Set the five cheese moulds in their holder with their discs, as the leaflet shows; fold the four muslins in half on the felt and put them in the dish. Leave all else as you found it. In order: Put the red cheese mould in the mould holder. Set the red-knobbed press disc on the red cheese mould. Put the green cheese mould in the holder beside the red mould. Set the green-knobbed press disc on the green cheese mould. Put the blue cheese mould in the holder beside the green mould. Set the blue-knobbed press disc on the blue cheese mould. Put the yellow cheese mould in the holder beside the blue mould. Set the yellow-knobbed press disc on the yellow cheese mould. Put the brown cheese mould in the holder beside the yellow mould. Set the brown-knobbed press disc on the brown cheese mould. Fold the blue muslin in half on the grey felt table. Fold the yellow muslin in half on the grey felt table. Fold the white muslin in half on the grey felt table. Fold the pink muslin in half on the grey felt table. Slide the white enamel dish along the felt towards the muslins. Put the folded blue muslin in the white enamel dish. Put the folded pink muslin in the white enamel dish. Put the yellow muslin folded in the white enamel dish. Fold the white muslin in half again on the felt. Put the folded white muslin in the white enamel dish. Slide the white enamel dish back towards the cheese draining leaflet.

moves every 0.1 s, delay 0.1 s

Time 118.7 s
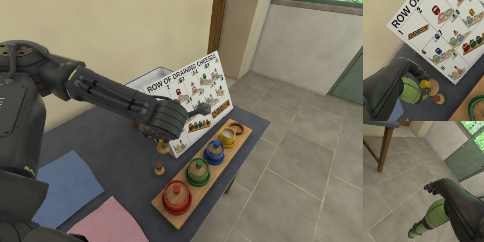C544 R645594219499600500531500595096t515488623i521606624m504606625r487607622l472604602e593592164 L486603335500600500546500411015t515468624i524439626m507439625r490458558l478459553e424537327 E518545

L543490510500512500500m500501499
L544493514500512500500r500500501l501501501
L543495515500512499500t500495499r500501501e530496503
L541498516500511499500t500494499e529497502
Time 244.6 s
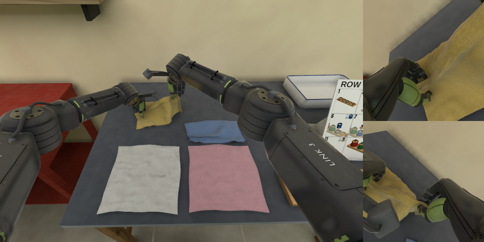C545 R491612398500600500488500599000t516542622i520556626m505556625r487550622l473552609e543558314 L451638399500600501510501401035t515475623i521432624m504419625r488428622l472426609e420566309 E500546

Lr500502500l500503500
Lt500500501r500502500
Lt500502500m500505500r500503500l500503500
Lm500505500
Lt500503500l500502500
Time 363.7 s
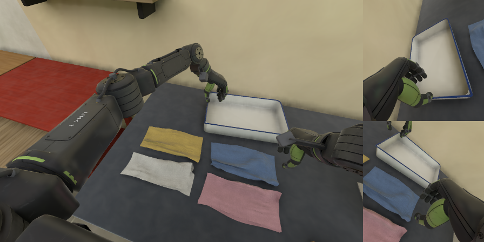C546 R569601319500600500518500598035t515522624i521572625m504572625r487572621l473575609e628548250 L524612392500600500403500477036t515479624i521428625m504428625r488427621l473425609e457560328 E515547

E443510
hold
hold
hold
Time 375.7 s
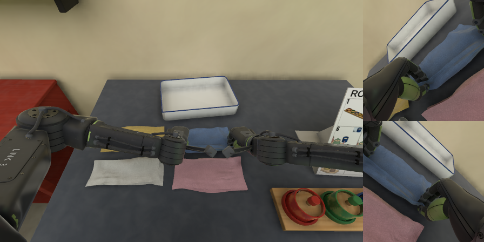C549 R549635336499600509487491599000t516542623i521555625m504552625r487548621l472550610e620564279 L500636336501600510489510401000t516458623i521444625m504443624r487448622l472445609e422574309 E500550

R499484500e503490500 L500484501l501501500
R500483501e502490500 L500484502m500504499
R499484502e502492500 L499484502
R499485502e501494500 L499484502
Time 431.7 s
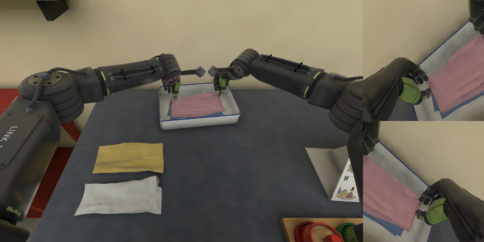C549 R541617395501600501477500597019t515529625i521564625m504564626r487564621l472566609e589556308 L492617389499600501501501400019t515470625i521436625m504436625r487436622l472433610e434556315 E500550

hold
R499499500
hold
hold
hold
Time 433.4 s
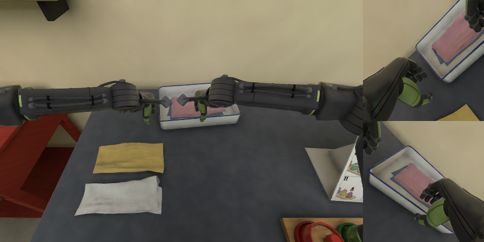C549 R517616359501600502483498598038t515521625i521573625m504574626r487574621l472576609e593555306 L467617356500600503493503400038t515479624i521426625m504427625r487426622l472424610e398552301 E500550

R467501469501501500500e476502511 L466502472
R467503468 L467504471501502500500
R467503468 L468504471
R468503468501500501500 L469505471501502500500
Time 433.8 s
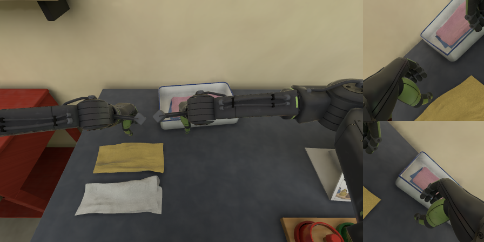C549 R502617346501600503484497599038t515521625i521573625m504574626r487574621l472576609e584557310 L452619344500600505490505401038t515479624i521426625m504427625r487426622l472424610e384553287 E500550

R471504468501501501500 L470505470
R473506467e469509506 L472506469501501500500
R474508466500501500500e467509505 L474509469502502500500
R474511466e465513503 L475512469
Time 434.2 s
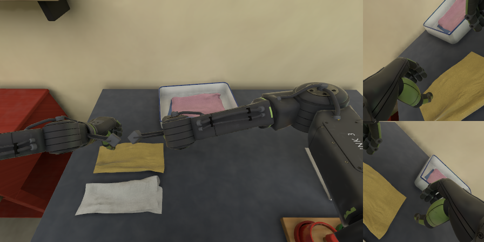C549 R489620332500600505485496599038t515521625i521573625m504574626r487574621l472576609e571561314 L439622331500600507488507401038t515479624i521426625m504427625r487426622l472424610e373554269 E500550

R475514466501501500500e465516501 L476515468501501500500
R477515467e466516499 L477515468502501500500
R482512472 L482513474
R487509480 L488510481501501500500
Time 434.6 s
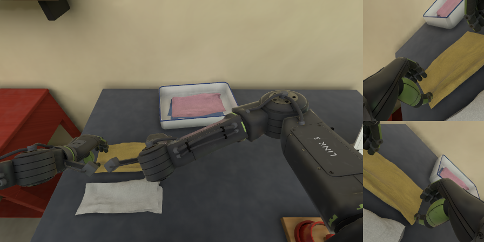C549 R478626319501600506486494599038t515521625i521573625m504574626r487574621l472576609e556567315 L429628318500600510486510401038t515479624i521426625m504427625r487426622l472424610e368554250 E500550

R494504490 L495505490
R499501497500500501500
hold
hold
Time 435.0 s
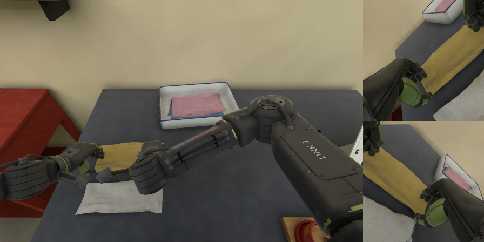C549 R476628315500600506486494599038t515521625i521573625m504574626r487574621l472576609e551570314 L427630315501599510485510402038t515479624i521426625m504427625r487426622l472424610e367553244 E500550

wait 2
R502499499
L501499500
L502499500
hold
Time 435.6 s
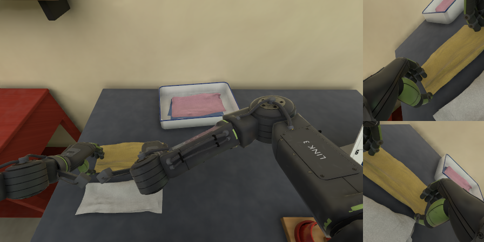C549 R476628315500600506486494599038t515521625i521573625m504574626r487574621l472576609e551570314 L427630315501599510485510402038t515479624i521426625m504427625r487426622l472424610e367553244 E500550

hold
hold
R501501499t500505499i500499500m500499500r500496500l500496500 L501500498
R502504500t501511498i500496499m500497499 L501502498
R502507500t500505500i500499500m500499500 L502505497
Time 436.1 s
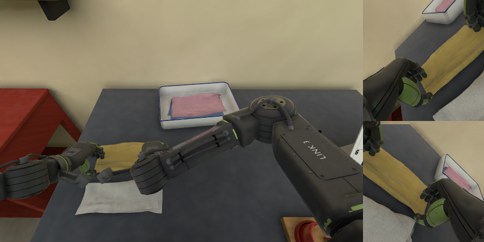C549 R476628315500600506486494599037t515521625i521573625m504573626r487573621l472575609e551570314 L427630315501599510485510402038t515479624i521426625m504427625r487426622l472424610e367553245 E500550

R502508500t500509498i500496499m500497499 L502506497
R501509500t499496501i500499501m500498501 L502506498
R501509499m500498500 L502506498
R501509499 L501507498
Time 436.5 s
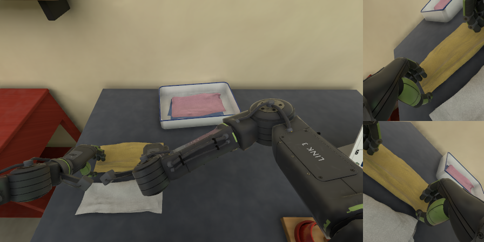C549 R476632315500600506486494599025t515530623i521569625m504570625r487570621l472572609e552572313 L427633314500599510485510402038t515479624i521426625m504427625r487426622l472424610e367554246 E500550

R501508499 L501507499
R501506499 L501505499
R501504499e497499500 L501503499
R500502499
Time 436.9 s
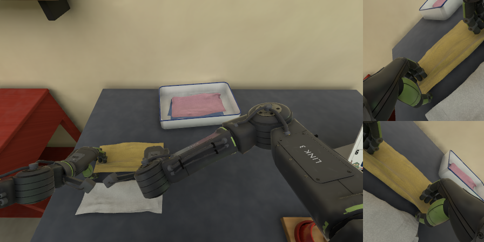C549 R476636315500600506486494599030t515525625i521570626m504570625r487570621l472572609e552575313 L427636314501599510485510402038t515479624i521426625m504427625r487426622l472424610e367555247 E500550

Rt501499500
Lt501501500
Lt501502500
Rt502504500i500493499m500495500r500496500l500495500 Lt501495500i500505500m500505500r500505500l500504500
R501501501t501504500 L500502501t501496501
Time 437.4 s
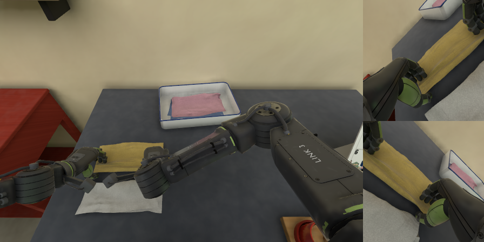C549 R476636315500600506486494599029t514525624i521570626m504570625r487570621l472572609e551574313 L427636314500599510485510402037t514479624i521426625m504427625r487426622l472424610e367555248 E500550

Rt501504500i500494500m500495500r500495500l501495500 L500502502i500505500m500505500r500505500l500504500
R501501503t501505500i500496500m500495500r500495500l501495500 L500503503t501495500i500505500m500505500r500505500l500505500
Rt501505500i500496500m500495500r500495500l500495500 L500503504t501493500i500505500m500505500r500505500l500505500
R501502504t501506500i500495500m500495500r500495500l500495500 L500504504i500506500m500505500r500505500l500506500
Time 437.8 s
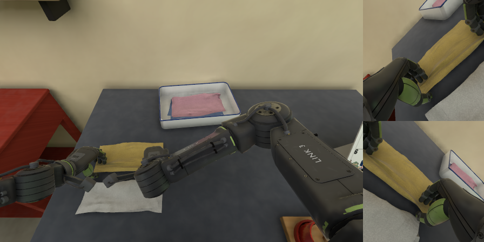C549 R476636316500600505486495599021t514527625i521562625m504564625r487565621l473566609e551574313 L427636315501600510485510402031t514479625i521432626m504433625r487432622l472429610e367555249 E500550

R501502504t501507500i500495500m500495500r500495500l500495500 L501504504t501491499i500506500m500505500r500505500l501506500
R501502505t501508499i500495500m500495500r500495500l500495500 L500504505t501489499i500506500m500505500r500505500l501506500
R501502505t501509499i500495500m500495500r500495500l500495500 L500504506i500506500m500505500r500505500l500506500
R501502505t501509499i500495500m500495500r500495500l500495500 Lt501489499i500506500m500505500r500505500l500506500
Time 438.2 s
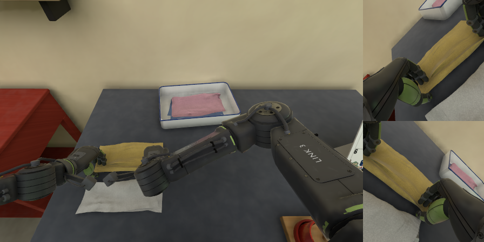C549 R476636317500600505486495599012t514529625i521556625m504557625r487558621l472560609e551574314 L428636315501600509485509402024t514479625i521440626m504439625r487438622l473437610e367555250 E500550

R501502504i500495500m500495500r500495500l500495500 L500504505t501489499i500506500m500505500r500505500l500506500
R501502504t501507499i500494499m500495500r500495500l500495500 L500504505t501490499i500506500m500505500r500506500l500506500
R501502504t500507500i500494499m500495500r500495500l500495500 Lt501490499i500506499m500505500r500506500l500506500
R501502504t501508500m500495500r500495500l501496500 L500504504t501490499i500507498m500506500r500506500l500506499
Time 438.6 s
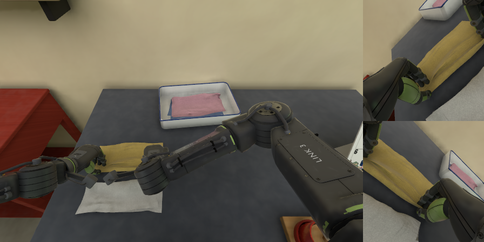C549 R476636317500600505486495599001t514535625i521551626m504551626r487552622l472553609e551574314 L428636317501600509485509402012t514473625i521447626m504446626r487445622l472444610e367555250 E500550

R501502504t501509499 L500504504t501491499m500506499r500506500l500505499
Rm500498499 L500504504t501491499
Rt502517495i499494498m500496498l500499500 Lm500504499
Rt503524491i499490496m500494496 Lt502486497i499501500
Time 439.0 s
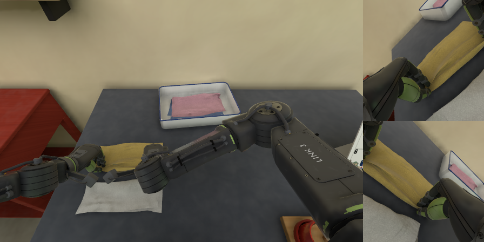C549 R475636318500600505486495599000t514535626i521548625m504549627r487547622l473549609e551574314 L428636317501600510485510402002t514469626i521453624m504451625r487452622l472451609e367555251 E500550

Rt503529489i498488495m501492496 Lt502479493i499505498m501504498
Lt503473490i499509496m501505497
Li499509496
Rt504527490
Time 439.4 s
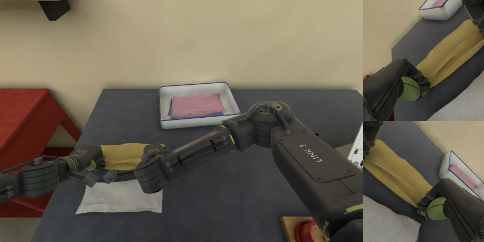C549 R475636318500600505486495599000t513537626i518549625m505548626r487547622l472549609e552574313 L428636317501600510485510402000t514461624i522453624m505455624r487453622l472451609e367556251 E500550

Lt502482493
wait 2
R502500502 L500499501
R502497502 L500496501
R502492502 L501492501m500504498
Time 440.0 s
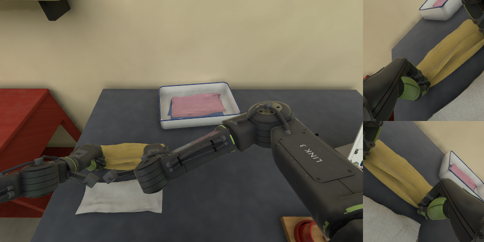C549 R476636318500600505486495599000t513537626i517549625m505548626r487547622l472549609e552573313 L428636317501599510485510402000t514459623i522452625m505454624r487453622l472451609e367556251 E500550

R501488500 L501488500t503483493
R501487499 L501487500
R501488500 L502487500
R502488502 L502488501
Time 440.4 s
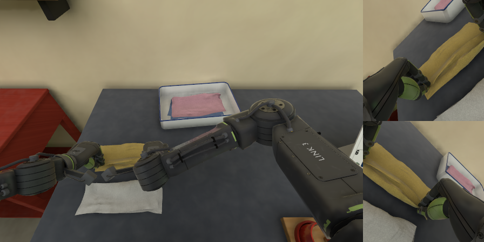C549 R476632318500600506486494599000t513537626i517549625m505548626r487547622l472549609e552572313 L428633317501599510485510402000t514458623i522452625m504454624r487453622l472451609e367554249 E500550

R502488503 L502488503
R502488503 L502488504i498508496m500501498r500497500l501496500
R502489504 L503488503t502492496i499504498m500499499
R503491504e501491502 L503490503t501500500i500499500m500496501
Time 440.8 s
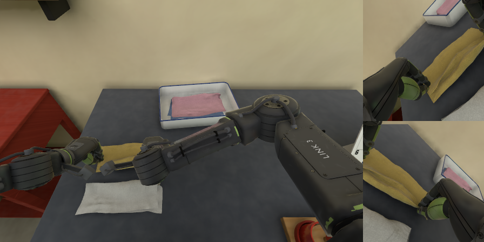C549 R476627319500600506486494599000t513537626i517549625m505548626r487547622l472549609e553569314 L428628319501599510485510402000t514458623i522452625m504454624r487452622l472451609e367554248 E500550

R503493503 L502493503t501501500
L501496501
hold
L501499499m500501500
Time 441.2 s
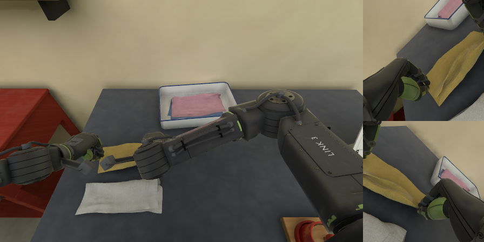C549 R477624321500600506486495599000t513537626i517549625m505548626r487547622l472549609e554567315 L429625320501599510485510402000t514459623i522450625m504450625r487450622l473447609e367553248 E500550

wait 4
Lt501498500i499502500
hold
hold
hold
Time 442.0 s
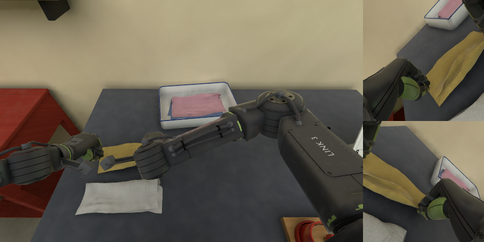C549 R477624321500600506486494599000t513537626i517549625m505548626r487547622l472549609e554567315 L429625320501599510485510402000t514460624i521450626m504451625r487450622l473447609e367553248 E500550

L502500497r500499500
L503501494t501503500i500496500m500494500r500494500l499495501
L503503491t501512501i500488502m500487501r500487501l500490501
L503504490t501517500i501481500m500477501r500483501l499483501
L504505491501500500500t500515500i500484500m500484500r501488499l500488500
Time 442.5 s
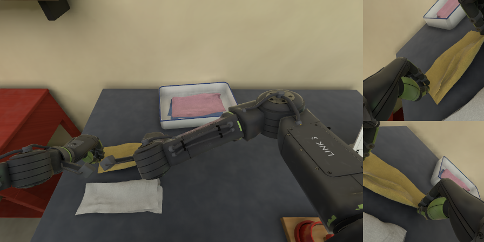C549 R477624321500600506486494599000t513537626i517549625m505548626r487547622l472549609e554567315 L430626318501599510485510402002t515463624i521446626m504445625r487444622l472443610e367553248 E500550

L504506492t500509500i500488499m500490499r501492499l501492500
L503507493i499494499r500494499l500493499
L503508495
L503509496
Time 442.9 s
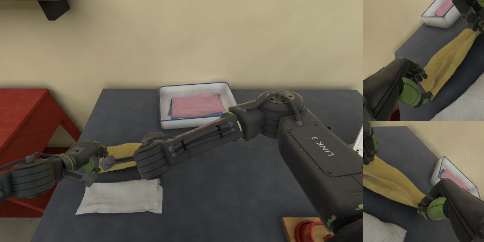C549 R477624321500600506486494599000t513537626i517549625m505548626r487547622l472549609e554567315 L431629315501599511485511402034t515478624i521429626m504429625r488430622l473429610e367554248 E500550

L502510497l500499500
L501510497
L501509498
L501508499
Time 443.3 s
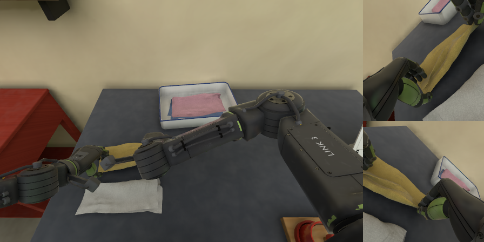C549 R477624321500600506486494599000t513537626i517549625m505548626r487547622l472549609e554567315 L431634314501599511485511402036t515478624i521428625m504428625r487428621l472425609e367556250 E500550

L501505500
L501502499
hold
hold
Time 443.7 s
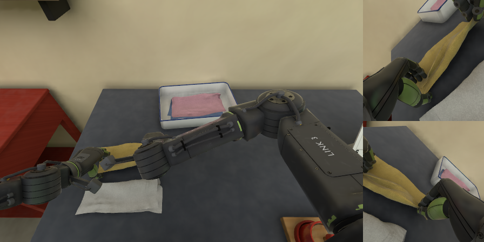C549 R477624321500600506486494599000t513537626i517549625m505548626r487547622l472549609e554567315 L431636314501599511485511402035t514478624i521428625m504428625r487428621l472426609e368556251 E500550

L500502502t501495500i500510500m500505500r500505500l500505500e501498505
L501502504
L501503505t501495500i500504500r500505500l500505500
L500503505t501494500i500503500m500505500r500505500l500505500
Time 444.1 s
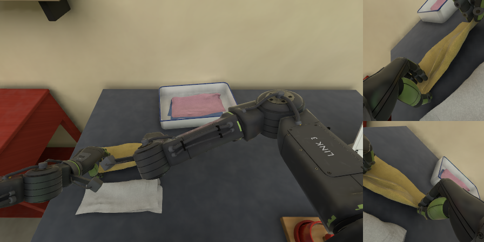C549 R477625321500600506486494599000t513537626i517549625m505548626r487547622l472549609e554567315 L432636315501599510485510402030t514479625i521436625m504432625r487432621l472430609e368556253 E500550

L500503506r500505500l500505500
L500504507t501492499m500504500
L500504507t501489499
L500504507
